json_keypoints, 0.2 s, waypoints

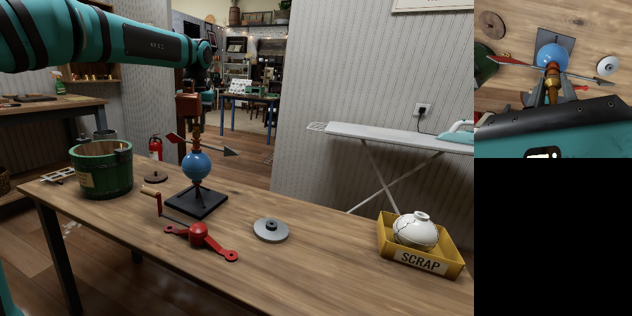R 590 251 282, 0 0 -100, 72 -70 0, 29. Camera 206 -389 471, 62 69 -36, 76 -65 5
{"arm": {"points": [589.7, 250.8, 402.1, 572.5, 267.5, 282.0, 607.4, 233.6, 282.2]}}

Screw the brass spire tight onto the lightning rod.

{"arm": {"points": [589.4, 250.4, 402.3, 563.7, 270.2, 282.2, 615.4, 229.9, 282.4]}}
